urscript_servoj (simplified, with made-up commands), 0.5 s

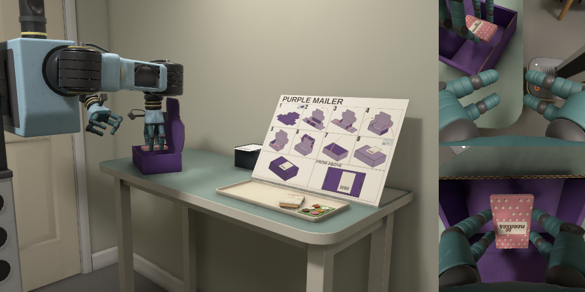R joints 86 -5 -92 65 87 -87 2, 470 96 879, 0 0 -100, 36 93 0, 49, tips 19 -32 131, 19 33 131, -19 33 131, -19 -33 131. L joints 100 94 -113 120 130 -60 13, 372 241 921, 5 -74 -67, -100 -6 0, 30, tips 19 23 109, 19 -23 109, -19 -23 109, -19 23 109. Torso joints 652. Base. Camera -304 -1105 1126, 66 73 -17, 74 -67 0
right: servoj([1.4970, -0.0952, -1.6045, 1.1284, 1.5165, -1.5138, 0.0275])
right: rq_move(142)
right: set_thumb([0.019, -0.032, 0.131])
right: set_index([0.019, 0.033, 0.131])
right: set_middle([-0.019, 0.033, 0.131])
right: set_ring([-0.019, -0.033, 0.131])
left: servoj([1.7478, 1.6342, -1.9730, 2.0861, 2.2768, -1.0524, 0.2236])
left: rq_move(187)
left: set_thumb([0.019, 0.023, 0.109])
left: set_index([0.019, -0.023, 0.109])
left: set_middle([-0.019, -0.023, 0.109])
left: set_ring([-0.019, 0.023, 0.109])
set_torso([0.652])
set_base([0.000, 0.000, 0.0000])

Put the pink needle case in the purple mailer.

right: servoj([1.3894, -0.1130, -1.6617, 1.0771, 1.4426, -1.4203, 0.0084])
right: rq_move(176)
right: set_thumb([0.019, -0.020, 0.128])
right: set_index([0.019, 0.013, 0.126])
right: set_middle([-0.019, 0.014, 0.127])
right: set_ring([-0.019, -0.014, 0.127])
left: rq_move(186)
set_base([0.000, 0.000, 0.0002])
